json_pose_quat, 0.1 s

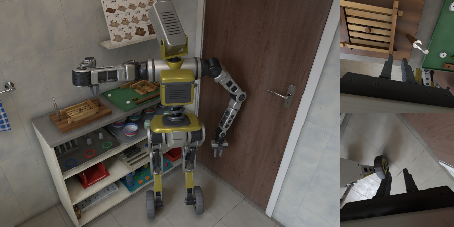R 80 -331 466, 0 0 -100, 0 -100 0, 30. L 171 478 969, 0 0 -100, 50 -87 0, 22. Base. Camera -1273 161 1743, 83 -9 -55, -11 -99 0
{"right": {"position": [0.080, -0.331, 0.466], "rotation": [0.000, 1.000, 0.000, 0.001], "gripper": 0.030}, "left": {"position": [0.171, 0.478, 0.969], "rotation": [0.001, -0.966, -0.258, -0.002], "gripper": 0.022}, "base": [0.000, 0.000, 0.000]}

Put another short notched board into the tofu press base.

{"right": {"position": [0.080, -0.330, 0.466]}, "left": {"position": [0.202, 0.449, 0.996], "rotation": [-0.001, -0.980, -0.200, 0.001]}}
